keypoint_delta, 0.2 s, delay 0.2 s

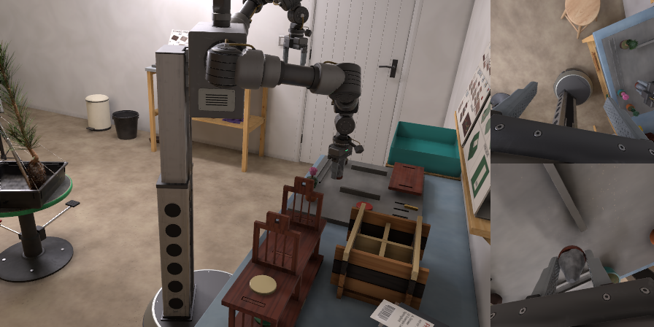R 390 660 1439, 0 100 -1, -65 0 -76, 43. L 225 308 1799, 0 100 0, 52 0 -86, 110. Base. Camera 732, 2 40 92, 100 -4 0

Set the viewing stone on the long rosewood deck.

R500500500493499492506500507 L500500500 B500500486
